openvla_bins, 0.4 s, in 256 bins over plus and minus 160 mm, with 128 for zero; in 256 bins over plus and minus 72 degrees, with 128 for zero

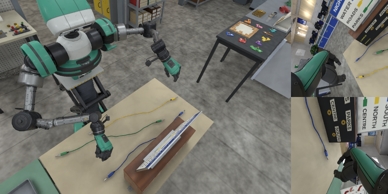R -232 317 841, -40 89 24, 86 45 -25, 12, tips 16 26 123, 16 61 124, 6 43 73, -10 40 65, -22 39 59. L 160 -116 984, 16 41 90, -70 -60 40, 21, tips 15 -21 125, 16 -71 126, 6 -43 74, -10 -40 66, -22 -39 60. Base. Camera 991, 9 -62 -78

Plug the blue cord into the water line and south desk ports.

143 151 137 128 133 134 49 127 124 129 127 135 130 128 128 129 128 128 128 128 128 128 155 183 168 136 135 123 50 128 128 128 128 126 128 128 128 128 128 127 129 128 128 128 128 128 128
